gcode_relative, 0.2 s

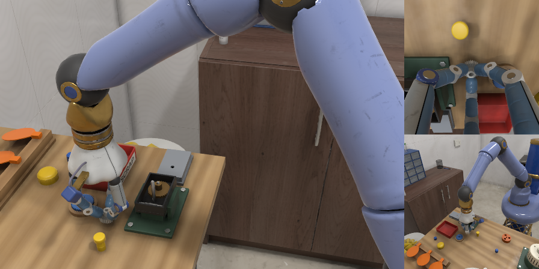R 538 -115 30, 1 1 -100, 92 -39 0, 12, tips 0 -14 146, 11 6 146, -13 8 147. Camera 188 353 600, 28 -75 -60, -94 -34 -1

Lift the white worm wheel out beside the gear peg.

G91 G1 X-0.4 Y0.1 Z9.6 A0.0 B0.0 C0.0 S16.4
M100 (index) 1.0 1.1 -0.1
M100 (middle) -1.2 0.5 0.0
